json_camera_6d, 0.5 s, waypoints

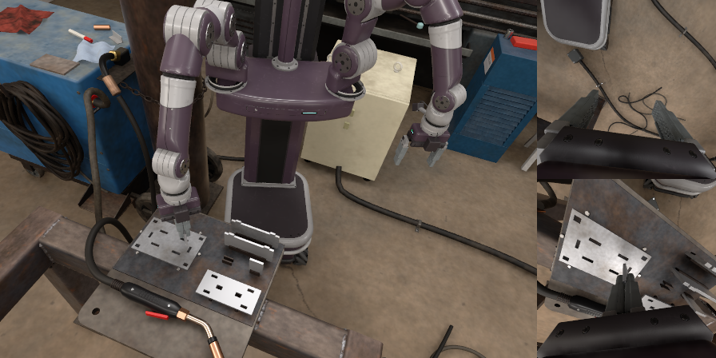R -219 133 907, -3 76 65, 93 -21 30, 5. L 437 -56 1050, -8 67 74, 100 4 7, 94. Base. Camera 1528, 8 -67 -74
{"right": {"position": [-0.219, 0.133, 0.907], "rotation": [-0.365, -0.617, 0.697, 0.930, -0.214, 0.297], "gripper": 0.005}, "left": {"position": [0.437, -0.056, 1.050], "rotation": [-0.017, -0.745, 0.667, 0.997, 0.042, 0.072], "gripper": 0.094}, "base": [0.000, 0.000, 0.000]}

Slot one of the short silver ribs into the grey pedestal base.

{"right": {"position": [-0.269, 0.116, 0.917], "rotation": [-0.006, -0.648, 0.762, 0.996, 0.063, 0.061], "gripper": 0.000}, "left": {"position": [0.438, -0.056, 1.050], "rotation": [-0.017, -0.744, 0.668, 0.997, 0.041, 0.071], "gripper": 0.094}, "base": [0.000, 0.000, 0.001]}
